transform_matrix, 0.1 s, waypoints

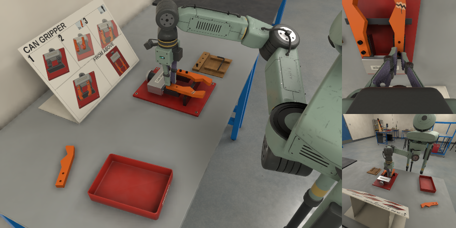R 691 -107 86, 0 0 -100, -22 98 0, 9. Base. Camera 185 507 712, 45 -55 -71, -79 -62 -2
matrix: -0.976 -0.218 0.002 0.691 -0.218 0.976 -0.002 -0.107 -0.001 -0.002 -1.000 0.086; gripper: 0.009
base: 0.000 0.000 0.000

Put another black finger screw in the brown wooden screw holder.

matrix: -0.978 -0.210 0.001 0.691 -0.210 0.978 -0.001 -0.107 -0.001 -0.001 -1.000 0.106; gripper: 0.008
